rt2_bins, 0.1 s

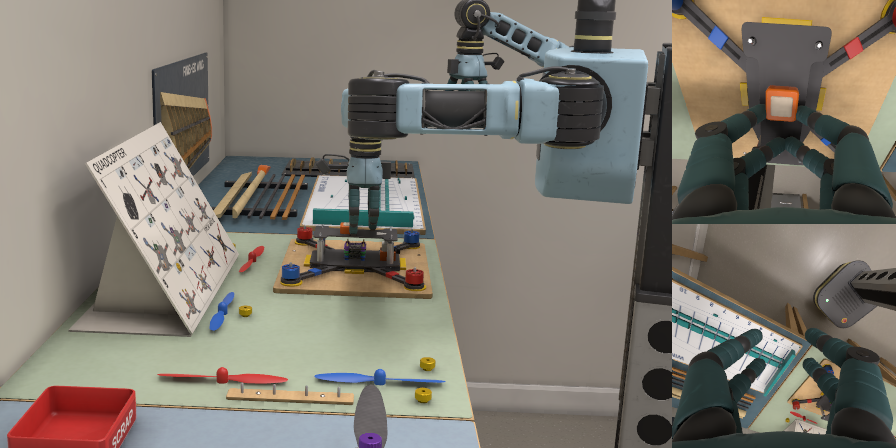R 325 -424 254, 0 0 -100, -70 71 0, 42, tips 19 -29 131, 19 29 131, -19 29 131, -19 -29 131. L 441 -2 86, 0 2 -100, 31 -95 -2, 24, tips 18 17 129, 19 -23 131, -19 -5 125, -19 7 126. Base. Camera 9 1534 509, 29 -92 -26, -95 -31 2

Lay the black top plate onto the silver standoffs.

0 128 128 128 128 128 128 159 128 128 128 128 128 128 128 128 128 128 128 128 128 127 128 128 128 128 234 128 128 128 128 128 128 128 128 128 128 128 128 128 128 128
